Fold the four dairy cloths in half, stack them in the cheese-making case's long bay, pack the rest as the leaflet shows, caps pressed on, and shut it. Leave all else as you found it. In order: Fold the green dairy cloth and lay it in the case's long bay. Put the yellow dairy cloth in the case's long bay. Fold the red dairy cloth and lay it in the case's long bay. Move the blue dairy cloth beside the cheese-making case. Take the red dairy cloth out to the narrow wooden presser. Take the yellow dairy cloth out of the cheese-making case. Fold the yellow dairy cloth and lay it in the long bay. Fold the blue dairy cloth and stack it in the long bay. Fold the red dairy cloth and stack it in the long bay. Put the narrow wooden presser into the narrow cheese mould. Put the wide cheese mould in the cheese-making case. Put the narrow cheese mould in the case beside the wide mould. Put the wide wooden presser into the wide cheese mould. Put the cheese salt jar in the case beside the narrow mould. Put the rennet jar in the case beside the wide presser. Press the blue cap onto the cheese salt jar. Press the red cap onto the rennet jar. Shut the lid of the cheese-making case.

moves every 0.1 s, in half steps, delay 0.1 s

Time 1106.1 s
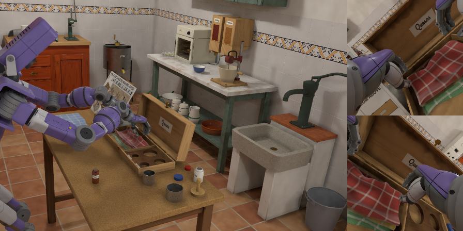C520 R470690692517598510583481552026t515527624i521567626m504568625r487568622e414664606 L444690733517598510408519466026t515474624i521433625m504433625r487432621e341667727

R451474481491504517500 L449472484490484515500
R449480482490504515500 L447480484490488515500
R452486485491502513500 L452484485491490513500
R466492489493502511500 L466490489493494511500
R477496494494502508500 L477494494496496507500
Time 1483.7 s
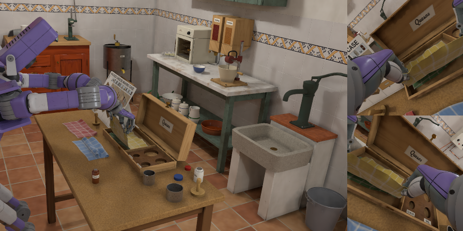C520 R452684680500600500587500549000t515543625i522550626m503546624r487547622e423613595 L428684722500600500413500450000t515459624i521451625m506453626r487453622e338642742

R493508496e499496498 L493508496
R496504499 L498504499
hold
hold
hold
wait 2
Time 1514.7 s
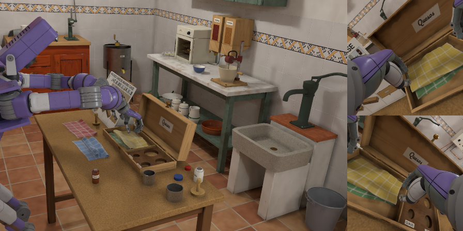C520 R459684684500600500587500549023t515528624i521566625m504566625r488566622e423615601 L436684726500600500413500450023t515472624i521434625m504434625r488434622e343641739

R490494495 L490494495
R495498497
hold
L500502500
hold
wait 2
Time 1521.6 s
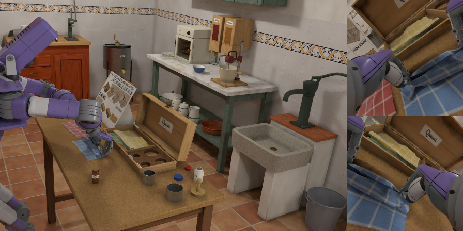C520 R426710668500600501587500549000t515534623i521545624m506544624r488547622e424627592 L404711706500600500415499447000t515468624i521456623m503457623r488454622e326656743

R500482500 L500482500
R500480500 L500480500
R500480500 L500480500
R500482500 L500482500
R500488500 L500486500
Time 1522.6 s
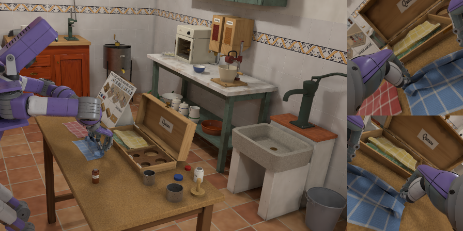C520 R426704668500600500587500549000t515534623i521545624m506544624r488547622e424623590 L404704706500600500415500447000t515468624i521456623m504458623r488454622e326653744

hold
R500492500 L500490500
R500480500e499480498 L500480500
R500466500 L500468500
R498460501 L500460500e506476507
R500452500 L502450499
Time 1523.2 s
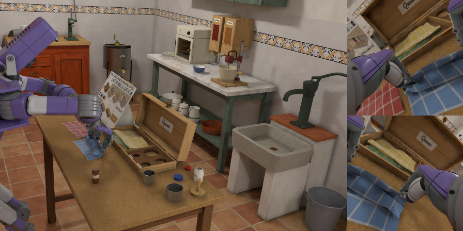C520 R426700668500600500587500549000t515534623i521545624m506544624r488547622e424620590 L404701706500600500415499447000t515468624i521456623m504458623r488454622e327652744

R500450500 L500452500
R500452500 L500450500
R502452499e494468493 L501450502e503488503
R502450501 L502452501e507474504
R505452503 L504452501500502500500
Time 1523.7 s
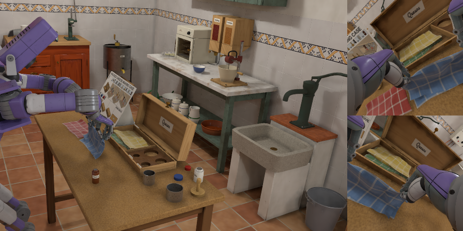C520 R426687668500600501587500549000t515534623i521545624m506544624r488547622e423613587 L404687706500600500415500447000t515468624i521456623m504458623r488454622e328646746

R510454505 L510452505
R515458508 L515458508
R522458510 L522460510
R525462513 L525462513
R525468513 L525468513
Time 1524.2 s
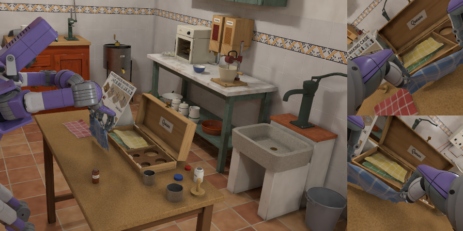C520 R429675670500600500587500549000t515534623i521545624m506544624r488547622e421606585 L408675708500600500415500448000t515468624i521456623m504458623r488454622e331639746

R522474512 L522474512500502500500
R517480509 L519480509
R512486507e497490505 L512486507
R507494502e497492505 L505494503
L502498501
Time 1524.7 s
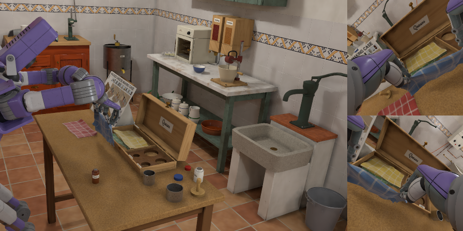C520 R435669673500600500587500549000t515534623i521545624m506544624r488547622e420604586 L413669711500600500414499449000t515468624i521456623m504458623r488454622e334636745

hold
hold
hold
hold
hold
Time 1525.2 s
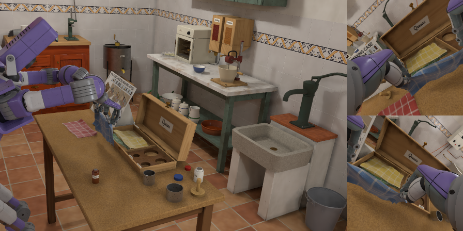C520 R435669673500600500587500549000t515534623i521545624m506544624r488547622e420603586 L413669711500600500414500449000t515468624i521456623m504458623r488454622e334636745

hold
hold
hold
hold
hold
R507500504 L507500504
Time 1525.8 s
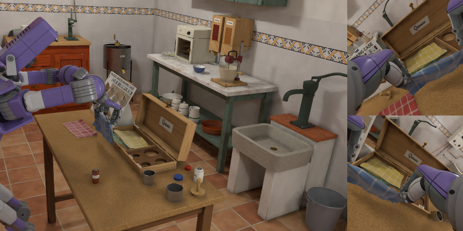C520 R435669673500600500587500549000t515534623i521545624m506544624r488547622e420603586 L413669711500600500414500449000t515468624i521456623m504458623r488454622e334636745

R515500510 L515500510
R526502517 L526502517e506492498
R535502521 L533502521
R538502524 L538502524
R538504524 L538506524
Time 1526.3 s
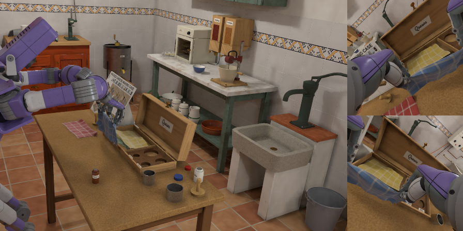C520 R440669676500600500587500549000t515534623i521545624m506544624r488547622e421604589 L418669714500600500414500449000t515468624i521456623m504458623r488454622e336635744

R538510522 L538510524
R535516521e501506525 L534516523502502499500
R533524519e502512522 L531524520
R528528517e504520522 L528530517
R522530512e503516516 L520530513
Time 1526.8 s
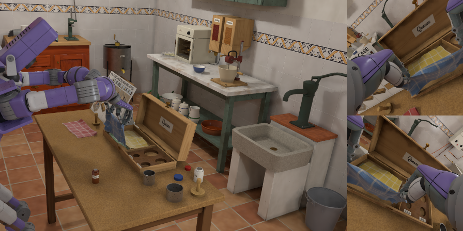C520 R450672681499600500587500549000t515534623i521545624m506544624r488547622e422607595 L428673720499600500414499450000t515468624i521456623m504458623r488454622e340637742

R515530508e503514516 L515528508
R508522506e502514508 L508522506
R506512505 L506512505
R502512499 L502512501
hold
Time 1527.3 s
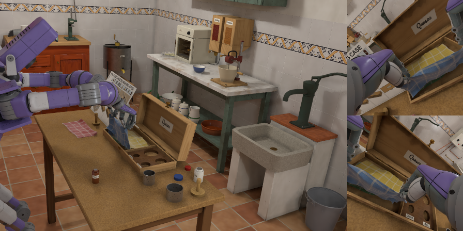C520 R453679684499600500587500549000t515534623i521545624m506544624r488547622e422611599 L431679722499600500414499450000t515468624i521456623m504458623r488454622e341640740

R500500500
hold
hold
hold
hold
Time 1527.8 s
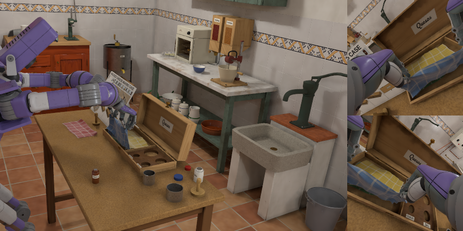C520 R454679684500600500587500549000t515534623i521545624m506544624r488547622e422611599 L432679722500600500414500450000t515468624i521456623m504458623r488454622e341640740

R502504501 L502504501
R507510504 L506510505
R511516507 L511516507
R513520509 L513518509
R517520509 L517520508
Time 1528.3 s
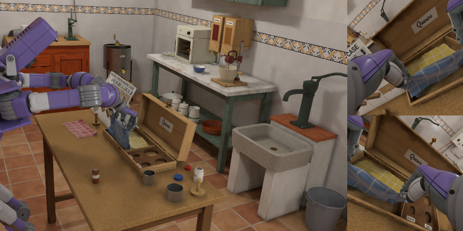C520 R455682685500600500587500549000t515534623i521545624m506544624r488547622e422613600 L433682723500600500414500450000t515468624i521456623m504458623r488454622e342640740

R520518511 L517520509
R520520511 L519520513
R518520511 L520520513
R518520511 L520520511
R520520511 L520520511
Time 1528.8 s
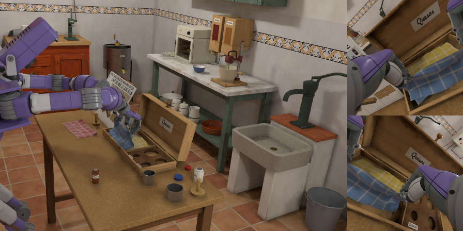C520 R460687688499600500587500549000t515534623i521545624m506544624r488547622e423617604 L438687726499600500414500450000t515468624i521456623m504458623r488454622e345643737

R520518513 L518520511
R520520513 L520520511
R518520511 L519520513
R518520511e496512522 L520520511
R520520511 L520520511
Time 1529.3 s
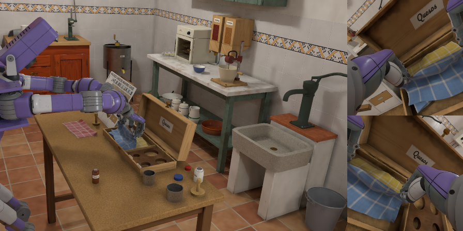C520 R465692691499600500587500549000t515534623i521545624m506544624r488547622e422622609 L443692729499600500414499450000t515468624i521456623m504458623r488454622e348645734

R519520513499500498500 L520520511
R518522511 L518520511
R518522511 L518520511
R517522509 L518522511
R517522509 L516524512
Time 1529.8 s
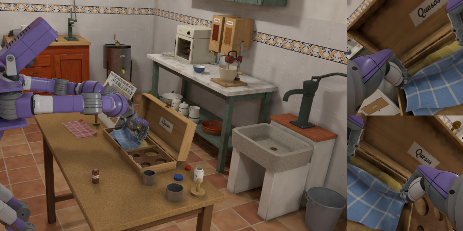C520 R470698694500600500587500549000t515534623i521545624m506544624r488547622e421626615 L448698732499600500414500450000t515468624i521456623m504458623r488454622e352646730

R515520510 L515520508
R513518509 L512516507
R510512505 L510512505
R507506504 L506508505
R503502503
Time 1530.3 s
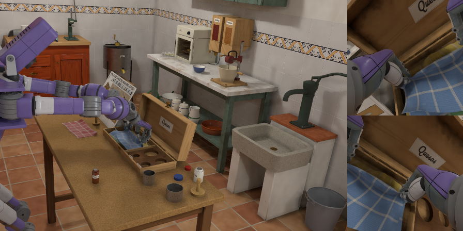C520 R474702696500600500587500549000t515534623i521545624m506544624r488547622e419631619 L452702734500600500414500450000t515468624i521456623m504458623r488454622e355648725

R500502500 L501500502
hold
hold
R502502499 L502502499
R502504501 L502504501
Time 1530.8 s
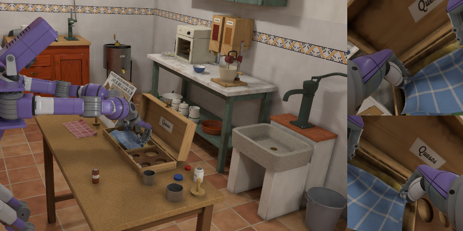C520 R474702696500600500587500549000t515534623i521545624m506544624r488547622e419632620 L452703734500600500414500450000t515468624i521456623m504458623r488454622e356648725

R503506503 L502506501
R503506503 L503506503
R502506501 L503506503
L502504501
hold
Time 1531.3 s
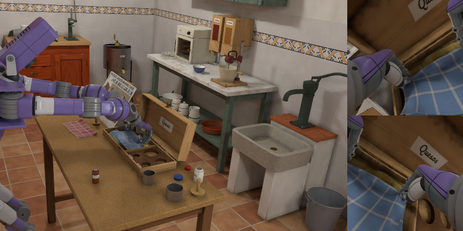C520 R475704696500600500587500549000t515534623i521545624m506544624r488547622e418633621 L453704735500600500414500450000t515468624i521456623m504458623r488454622e356648724

R501500502
hold
hold
Rt503529488 Lt504469487m501505497r500499500
Rt502521493i498492496m498499498r500504500 Lt503476492i498507496m501499499r500495500
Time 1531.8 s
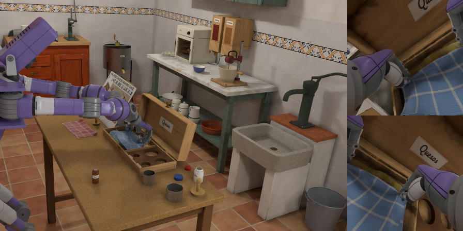C520 R475704697500600500587500549000t515534623i521545624m506544624r488547622e418634622 L453704735500600500414500450000t515468624i521456623m504458623r488454622e357648724

Rt501507498i500507500m498509500r499514502 Lt501490498i500492501m500489501r499488500
Rt500496501i500515501m499516501r500516500 Lt500501500i500484502m499485501r500485500
Rt501493501i502516501m500514501 Lt501504500i502483501m499487500r500488500
Rt501491502i501514500m500513501r500507499 Lt501508501i502486500m499487501r500492500
Rt500496501i501506501m499506501r500503499 Lt500504501i501494500m499493501
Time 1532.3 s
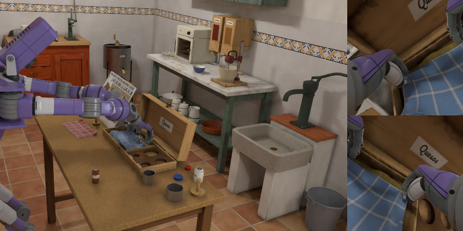C520 R475704697500600500587500549013t515532624i521561625m505560625r487562622e418634622 L453704735500600500414500450012t515468624i521439625m505442624r487438622e357648724

Ri500501500 Li500499500
hold
hold
Ri500499500
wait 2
R500494500 L500494500
R500486500 L500486500e500486506
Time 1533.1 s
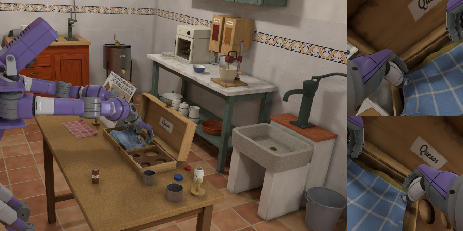C520 R475704696500600500587500549019t515530625i521564625m504564626r487564621e418634622 L453704735500600500414500450019t515470625i521436625m504436625r487435622e357648724

R498476499 L499476498
R497472497 L497470497
R495468497 L495468497
R494468495e505472488 L493468498
R490468495 L490468495
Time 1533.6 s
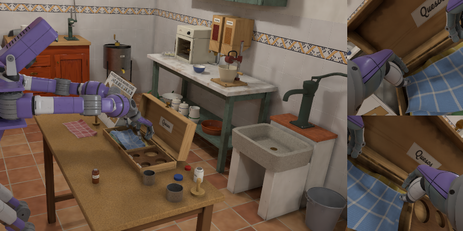C520 R474697696500600500587500549019t515530625i521564625m504564626r487564621e419630619 L452697735500600501414500450019t515470625i521436625m504436625r487435622e356645726

R488470493 L487470491
R485474490 L485474490
R482474489 L482476489
R480478487 L480478489
R477482486 L477482486
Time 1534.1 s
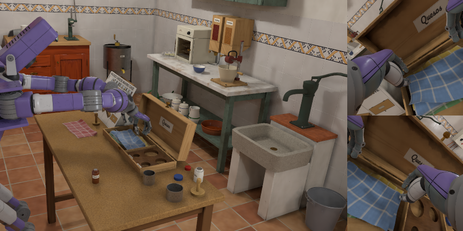C520 R470690694500600500587500548019t515530625i521564625m504564626r487564621e421623614 L448690732500600501414500450019t515470625i521436625m504436625r487435622e352642730

R474486483 L475486485
R473488485 L472488483
R472488483e503480476 L472488483
R472488483e501476477 L472490483
R475490485 L476490484
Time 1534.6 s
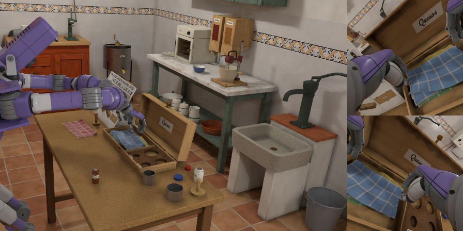C520 R463686689501600500587499548019t515530625i521564625m504564626r487564621e422618607 L441686728500600501414500450019t515470625i521436625m504436625r487435622e347642735

R480492487 L480492487
R485496490 L485496490
R490496495 L490496495
hold
hold
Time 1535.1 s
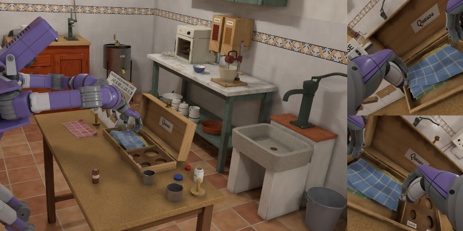C520 R459684687500600500587500549019t515530625i521564625m504564626r487564621e422615603 L437684725500600500414500450019t515470625i521436625m504436625r487435622e344642738

R500500500 L500500500
hold
Lt500503500i500498500m500497500r500498500
L500500500498500501500t500508500i500492500m500492500r500492500
L500502500497498503500t500514500i500487500m500487500r501490500
L500504500497498505500t500517500i500483500m500485500r500483500
L500504500497500505500t500518500i500482500m500484500r500483500
